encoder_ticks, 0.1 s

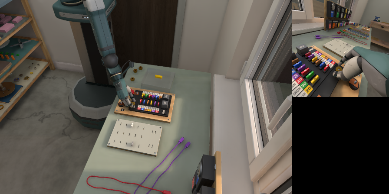R joints -42 65 93 -23 42, 519 453 745, -8 47 -88, 99 16 -1, 12, tips 15 27 125, 15 65 125, 6 44 74. Torso joints 645. Base. Camera 1184 658 1533, -67 -14 -73, -20 98 -1
1575,2789,3108,1783,2526,12,15,27,125,15,65,125,6,44,74,645,0,0,2048

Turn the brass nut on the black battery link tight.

1564,2792,3098,1790,2521,13,15,27,124,16,65,125,6,43,73,645,0,0,2048
